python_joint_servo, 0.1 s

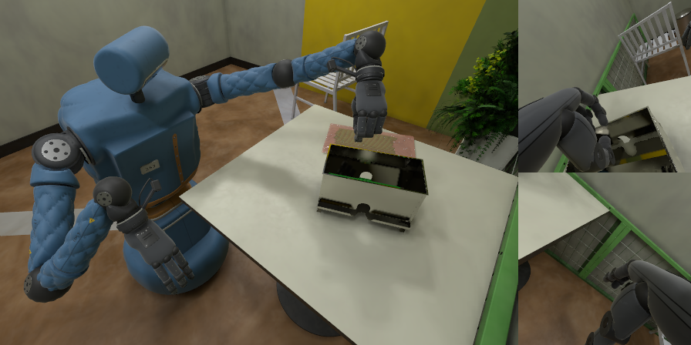R joints 68 36 -30 132 41 -116 51, 557 -207 39, 0 0 -100, 100 0 0, 96, tips 17 -13 122, 29 106 123, 6 107 125, -18 107 121. L joints 125 35 -70 45 105 -83 -35, 754 284 236, 8 -10 -99, -63 77 -13, 6, tips 17 -31 108, 25 -62 109, 6 -44 75, -13 -40 66. Torso joints 106. Camera 946 -287 631, -51 53 -68, 74 67 -3
right.servo_j([1.181, 0.624, -0.528, 2.311, 0.716, -2.027, 0.888])
right.gripper.move(0.096)
right.move_thumb(0.017, -0.013, 0.122)
right.move_index(0.029, 0.106, 0.123)
right.move_middle(0.006, 0.107, 0.125)
right.move_ring(-0.018, 0.107, 0.121)
left.servo_j([2.183, 0.603, -1.218, 0.794, 1.836, -1.451, -0.609])
left.gripper.move(0.006)
left.move_thumb(0.017, -0.031, 0.108)
left.move_index(0.025, -0.062, 0.109)
left.move_middle(0.006, -0.044, 0.075)
left.move_ring(-0.013, -0.040, 0.066)
torso.move(0.106)

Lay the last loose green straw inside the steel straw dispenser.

left.servo_j([2.224, 0.665, -1.213, 0.955, 1.828, -1.512, -0.481])
left.move_thumb(0.017, -0.030, 0.108)
left.move_middle(0.006, -0.044, 0.074)
